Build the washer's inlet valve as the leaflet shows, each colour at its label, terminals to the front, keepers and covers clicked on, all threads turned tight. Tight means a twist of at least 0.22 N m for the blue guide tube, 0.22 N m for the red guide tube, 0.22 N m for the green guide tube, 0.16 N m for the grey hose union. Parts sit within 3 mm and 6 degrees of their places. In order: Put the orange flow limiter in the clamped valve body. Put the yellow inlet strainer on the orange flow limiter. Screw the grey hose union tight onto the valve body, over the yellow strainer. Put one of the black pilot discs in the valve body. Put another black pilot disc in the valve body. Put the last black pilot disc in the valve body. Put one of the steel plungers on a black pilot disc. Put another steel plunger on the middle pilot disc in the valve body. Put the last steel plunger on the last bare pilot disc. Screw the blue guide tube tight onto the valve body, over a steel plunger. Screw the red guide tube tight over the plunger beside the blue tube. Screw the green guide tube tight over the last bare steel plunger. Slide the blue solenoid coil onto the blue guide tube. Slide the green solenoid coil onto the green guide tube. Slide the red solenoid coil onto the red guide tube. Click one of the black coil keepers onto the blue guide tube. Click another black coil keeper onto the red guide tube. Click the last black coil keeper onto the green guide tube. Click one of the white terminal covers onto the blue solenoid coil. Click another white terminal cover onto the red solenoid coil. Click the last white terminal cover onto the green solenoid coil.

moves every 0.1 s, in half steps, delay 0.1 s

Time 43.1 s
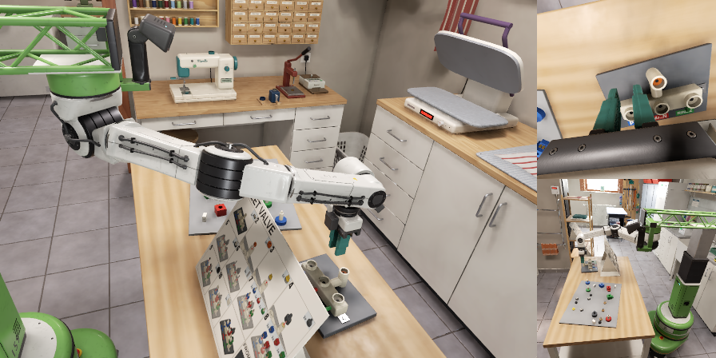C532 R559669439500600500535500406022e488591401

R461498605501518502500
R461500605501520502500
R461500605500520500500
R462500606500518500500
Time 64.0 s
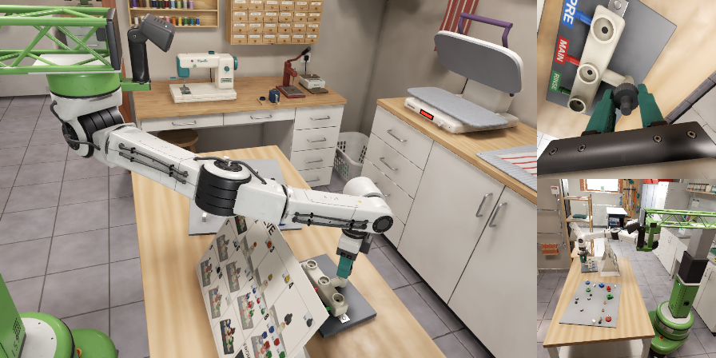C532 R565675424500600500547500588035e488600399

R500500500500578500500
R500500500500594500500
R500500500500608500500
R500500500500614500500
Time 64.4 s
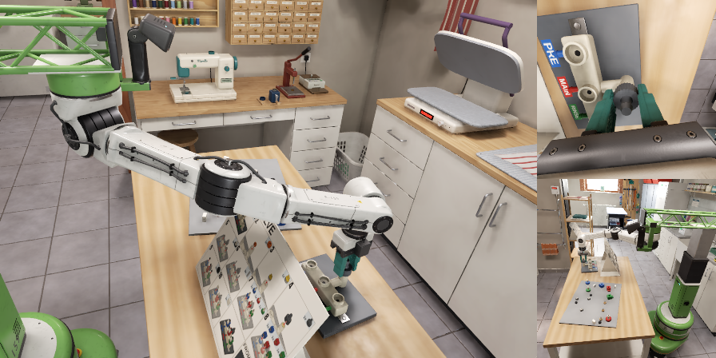C532 R565675424500600500590500544035e488599399

R500500500500616500500
R500500500499616498500
R500500500499616498500
R500500500500616500500
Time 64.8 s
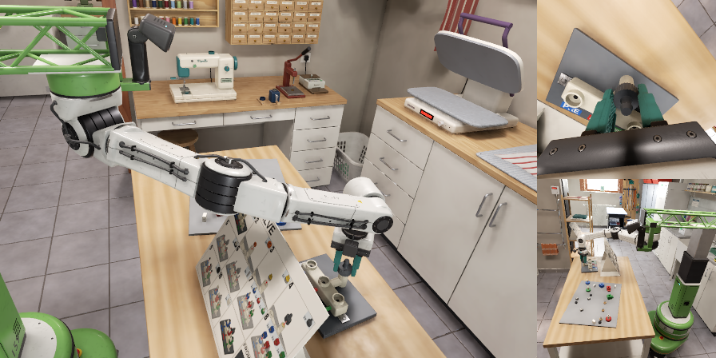C532 R565675424500600500591500459035e488599399

R500500500499614498500
R500500500499614498500
R500500500499616498500
R500500500499616498500
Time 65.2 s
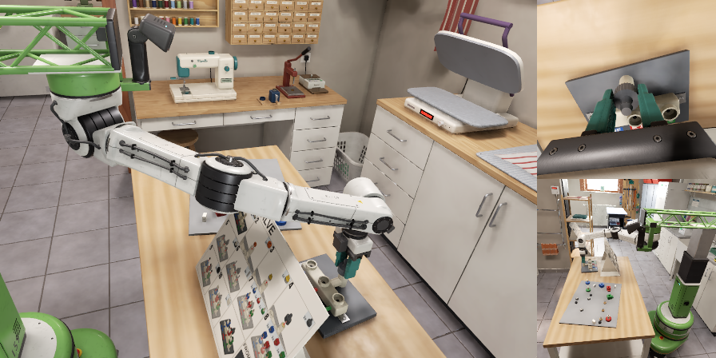C532 R565675424500600500528500404035e488598400

R500500500499616498500
R500500500499616498500
R500500500499616498500
R500500500500614500500
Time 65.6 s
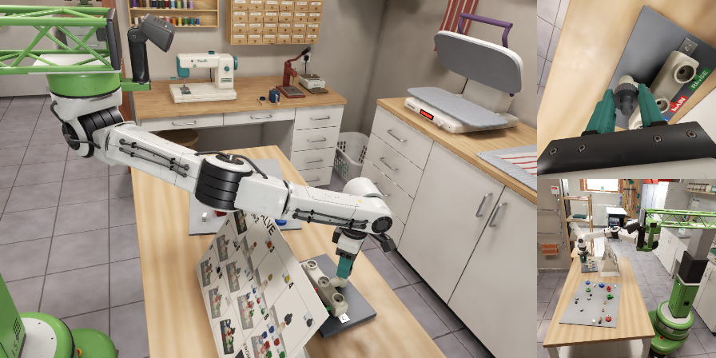C532 R565676424500600500445500417035e488597400

R500500500500614500500
R500500500500616500500
R498500501500616500500
R498500501500616500500
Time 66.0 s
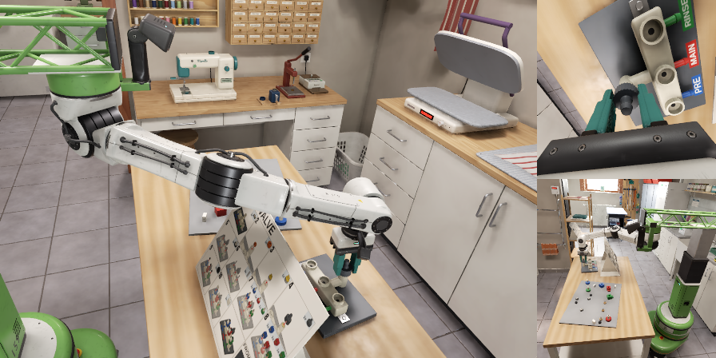C532 R565676424500600500401500488035e488596400

R498500501500616500500
R500500500500616500500
R500500500500608500500
R500500500500566500500
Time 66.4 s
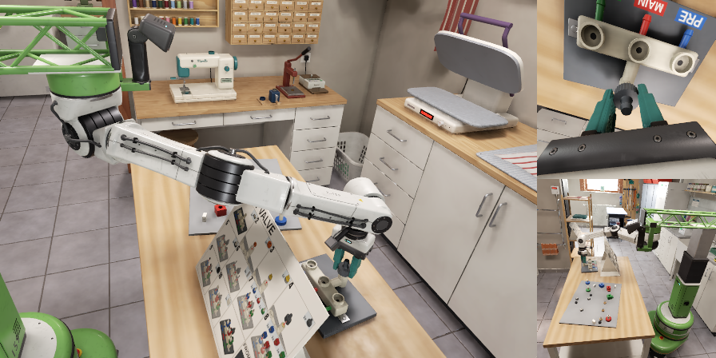C532 R565676424500600500426500567035e488595401

R500500500500524500500
hold
hold
R500500500500500500510
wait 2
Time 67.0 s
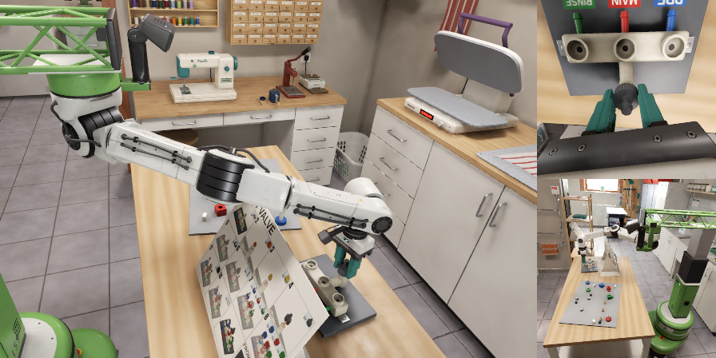C532 R565676424500600500441500581035e489594401

hold
hold
hold
R500498500500492500500
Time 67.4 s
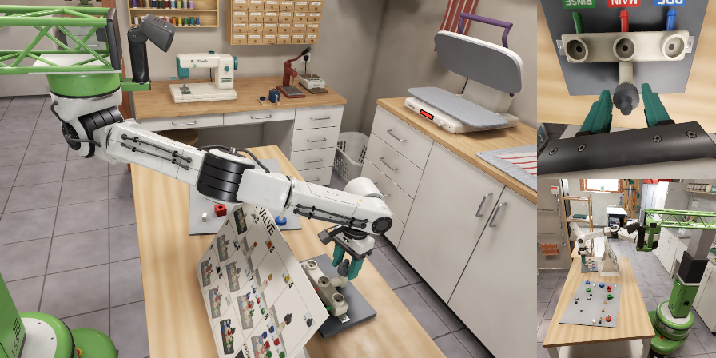C532 R565676424500600500441500581045e489594401

R500498500500450500500
R500498500500406500500
R499500498500386500500
R500498500502382499500
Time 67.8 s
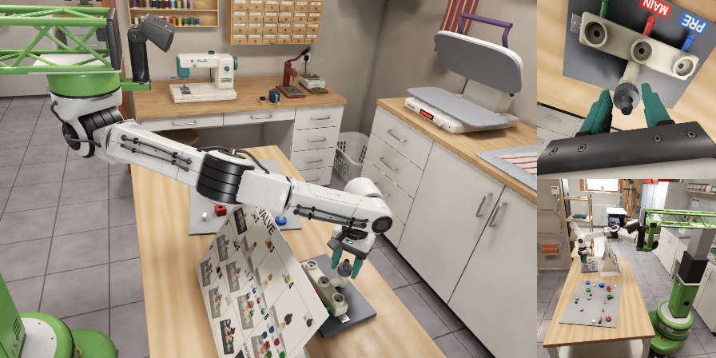C532 R565676424500600500411500545045e489595401

R500498500500380500500
R500498500500380500500
R498500501500380500500
R499500498500380500500
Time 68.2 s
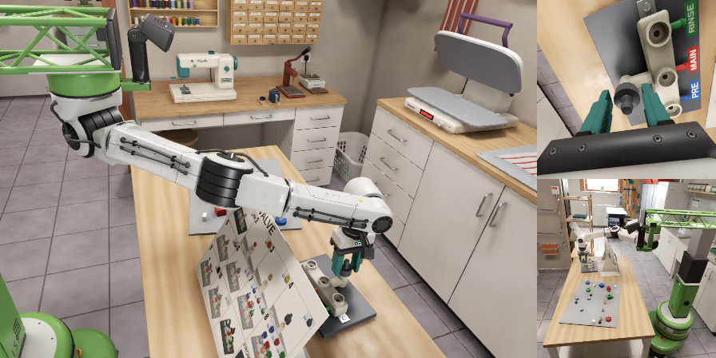C532 R565676424500600500409500458045e488596400

R500500500500380500500
R500500500500382500500
R500498500500382500500
R500498500500380500500
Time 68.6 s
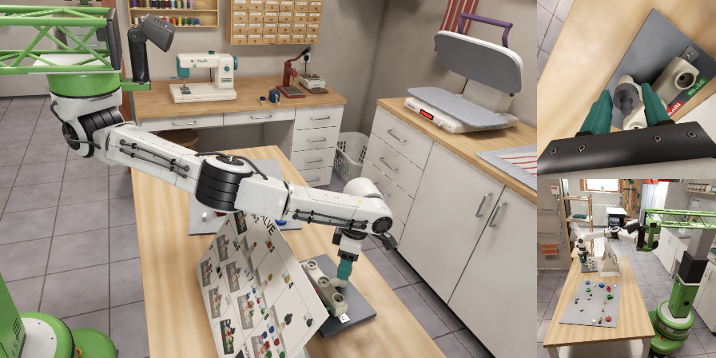C532 R565676424500600500476500403045e488598400

R500500500500380500500
R500500500500382500500
R500498500500382500500
R500498500500380500500
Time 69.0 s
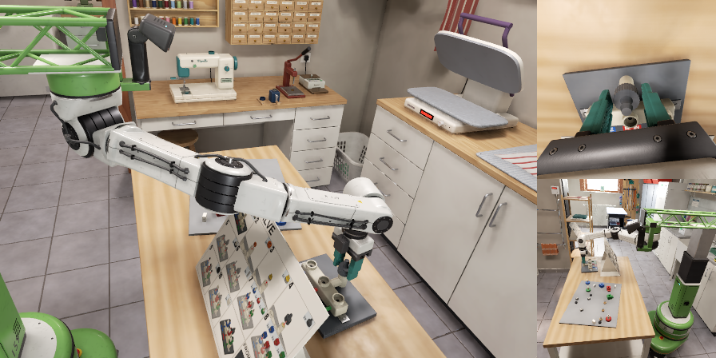C532 R565676424500600500552500414045e488599400

R499500498500380500500
R499500498500382500500
R498500501500382500500
R500500503500380500500
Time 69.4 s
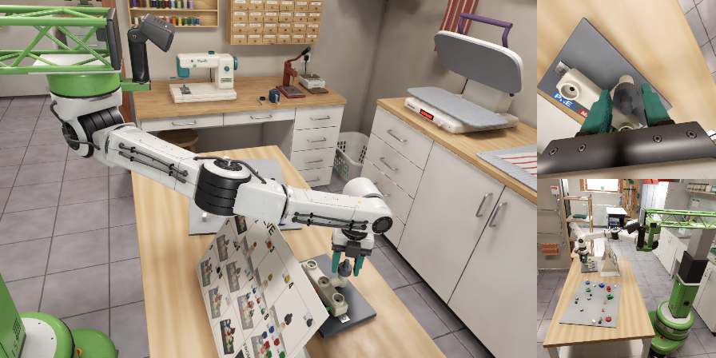C532 R565676424500600500600500498045e487599399

R500498500500380500500
R500498500500388500460
R500500500498430501460
R500500500498476501460
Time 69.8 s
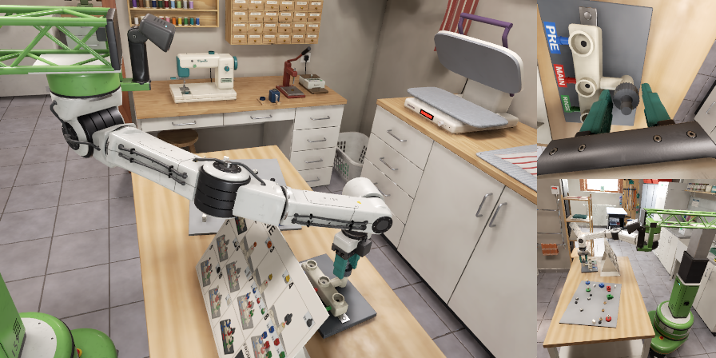C532 R565676424500600500569500572045e487600399

hold
hold
R500498500502500499464
R500498500502508499500
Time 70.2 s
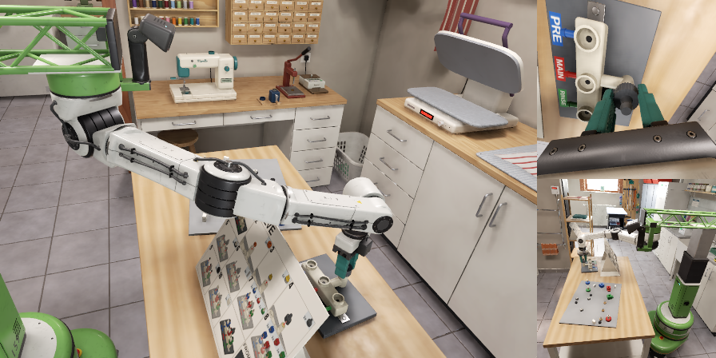C532 R565676424500600499566500575035e488600399

R500498500500550500500
R500500500500594500500
R500500500500616500500
R500500500500620500500
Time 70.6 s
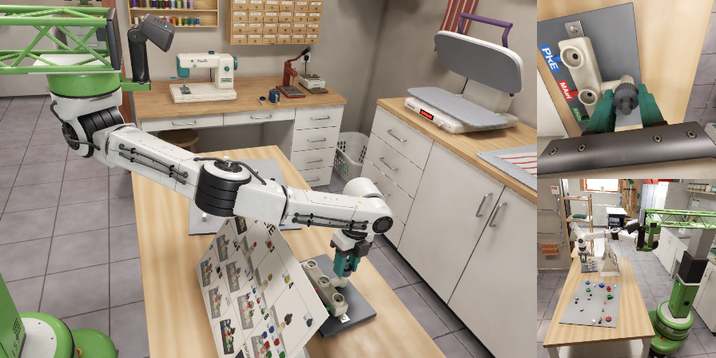C532 R565676424500600500593500537035e488600399

R500500500500618500500
R500500500500618500500
R500500500500620500500
R500500500499620498500
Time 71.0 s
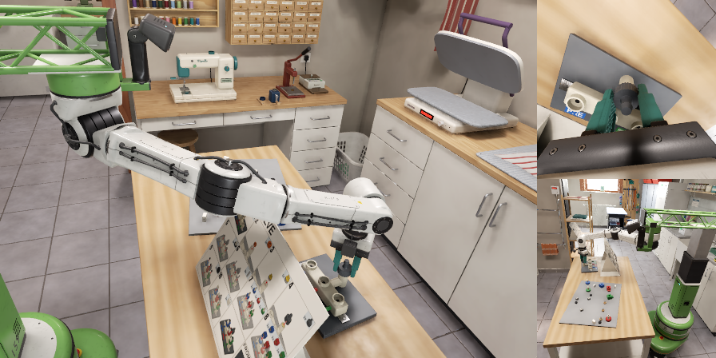C532 R565676424500600500587500451035e488600399

R500500500499620498500e500490500
R500500500500620500500
R500500500500620500500
R500500500499618498500
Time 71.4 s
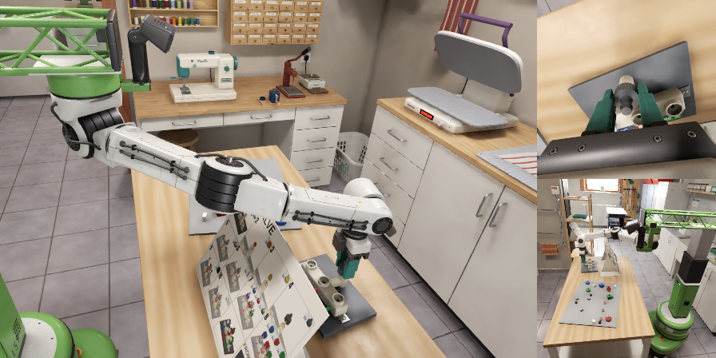C532 R565676424500600500515500401035e488598400

R500500500499618498500
R500500500500620500500
R500500500500620500500
R500500500500620500500
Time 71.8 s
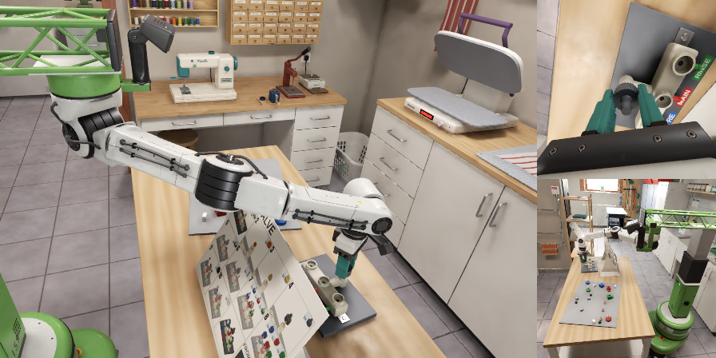C532 R565676424500600500433500426035e488597400

R500500500500620500500
R500500500498620501500
R500500500500620500500
R500500500500618500500
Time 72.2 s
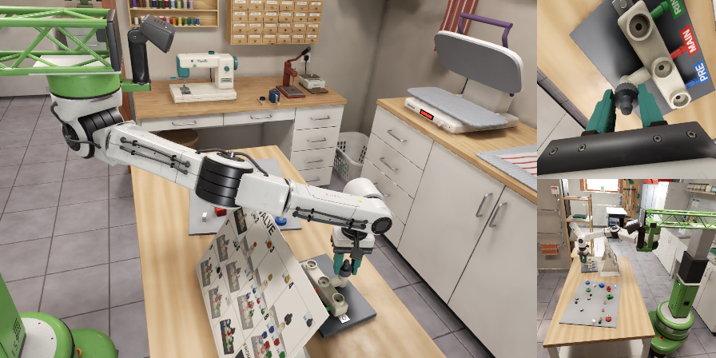C532 R565676424500600500400500507035e488596400

R500500500500618500500
R500500500500612500500
R500498500500570500500
R500498500500526500500
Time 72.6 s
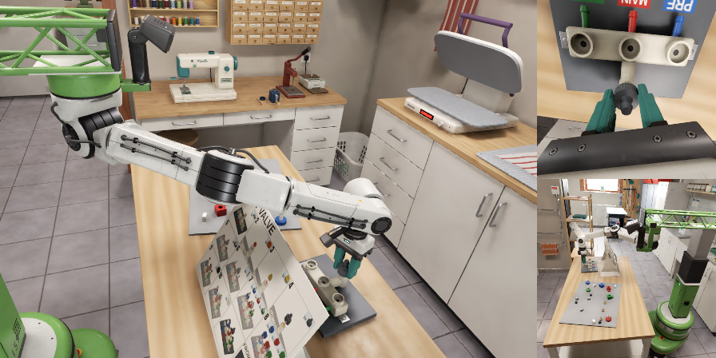C532 R565676424500600500437500578035e488595401

hold
hold
R500498500500498500510
hold
R500498500500500500500
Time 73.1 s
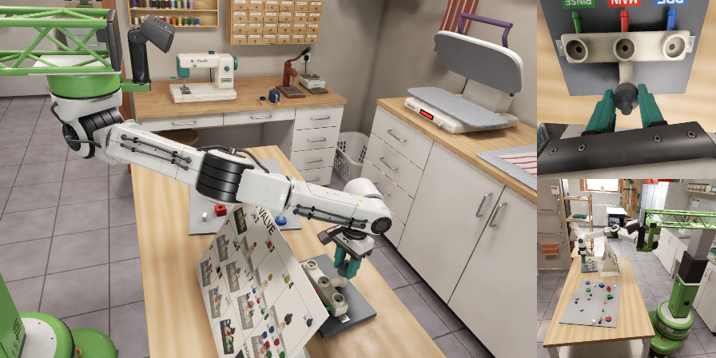C532 R565676424500600500441500581035e488594401

hold
hold
hold
R500500500500492500500
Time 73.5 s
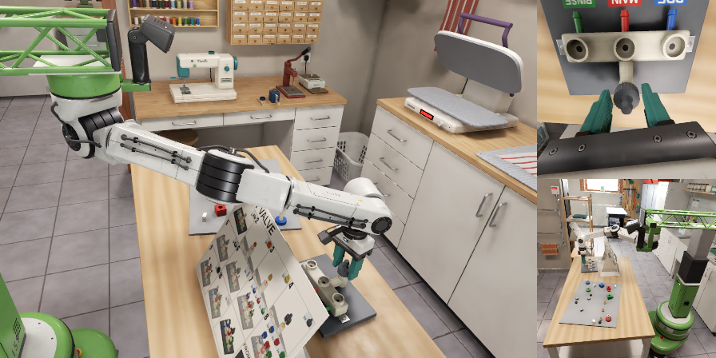C532 R565676424500600500441500581045e488594401

R500500500500450500500
R497500500500406500500
R499500498500386500500
R500500500500380500500
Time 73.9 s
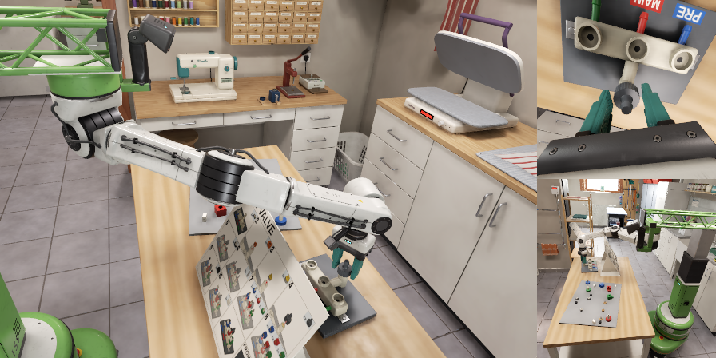C532 R565676424500600500416500555045e488595400

R500500500500380500500
R500498500500380500500
R500498500500382500500
R500500500500382500500
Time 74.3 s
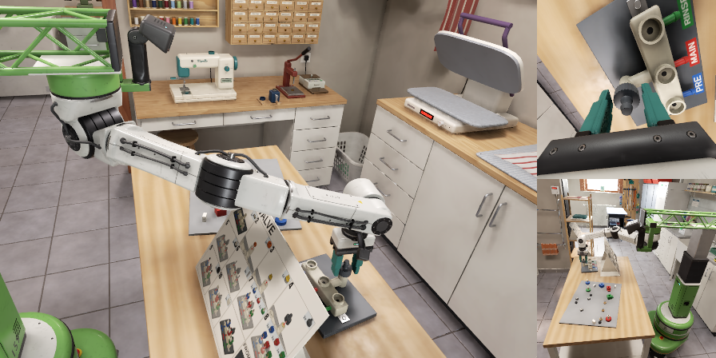C532 R565676424500600500402500479045e488597400

R500500500500380500500
R500500500500380500500
R500498500499380498500
R500498500500382500500
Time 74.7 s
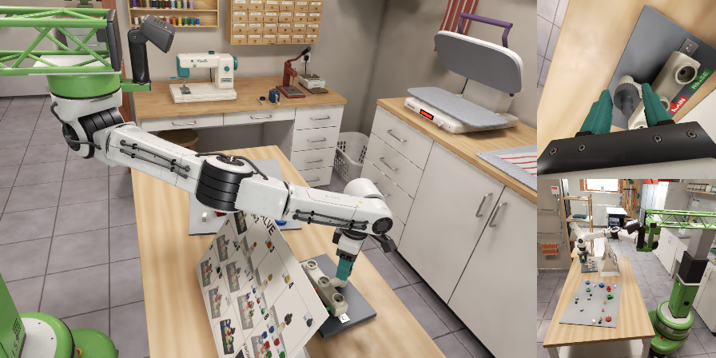C532 R565676424500600500465500406045e488598400

R498498501500382500500
R499500498500380500500
R499500498500380500500
R500500500500382500500
